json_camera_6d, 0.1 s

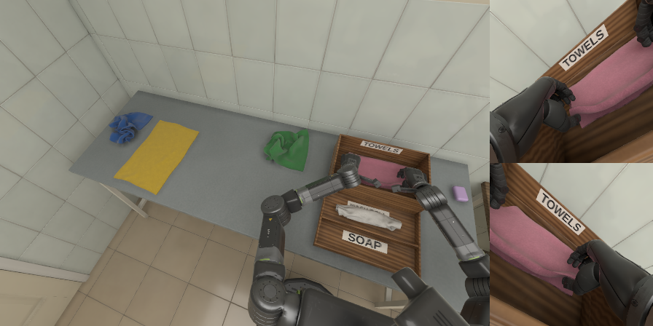R 681 79 1027, 14 29 95, 24 -94 26, 31, tips 15 24 124, 21 69 125, 4 69 125, -13 70 122, -28 71 109. L 484 25 1078, 20 31 93, -39 89 -22, 31, tips 15 -24 124, 21 -70 125, 4 -70 126, -13 -69 122, -27 -71 109. Base. Camera 1010, -7 -53 -84
{"right": {"position": [0.681, 0.079, 1.027], "rotation": [-0.962, -0.191, 0.196, 0.238, -0.937, 0.256], "gripper": 0.031, "thumb": [0.015, 0.024, 0.124], "index": [0.021, 0.069, 0.125], "middle": [0.004, 0.069, 0.125], "ring": [-0.013, 0.070, 0.122], "little": [-0.028, 0.071, 0.109]}, "left": {"position": [0.484, 0.025, 1.078], "rotation": [0.897, 0.322, -0.304, -0.394, 0.893, -0.217], "gripper": 0.031, "thumb": [0.015, -0.024, 0.124], "index": [0.021, -0.070, 0.125], "middle": [0.004, -0.070, 0.126], "ring": [-0.013, -0.069, 0.122], "little": [-0.027, -0.071, 0.109]}, "base": [0.000, 0.000, 0.000]}

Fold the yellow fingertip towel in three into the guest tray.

{"right": {"position": [0.681, 0.081, 1.026], "rotation": [-0.962, -0.191, 0.195, 0.241, -0.931, 0.273], "gripper": 0.039, "thumb": [0.015, 0.020, 0.124], "index": [0.021, 0.074, 0.126], "middle": [0.004, 0.073, 0.125], "ring": [-0.013, 0.074, 0.122], "little": [-0.028, 0.076, 0.109]}, "left": {"position": [0.484, 0.026, 1.078], "rotation": [0.897, 0.320, -0.305, -0.397, 0.887, -0.235], "gripper": 0.040, "thumb": [0.015, -0.021, 0.124], "index": [0.021, -0.073, 0.125], "middle": [0.004, -0.074, 0.125], "ring": [-0.013, -0.073, 0.122], "little": [-0.028, -0.075, 0.110]}, "base": [0.000, 0.000, 0.000]}
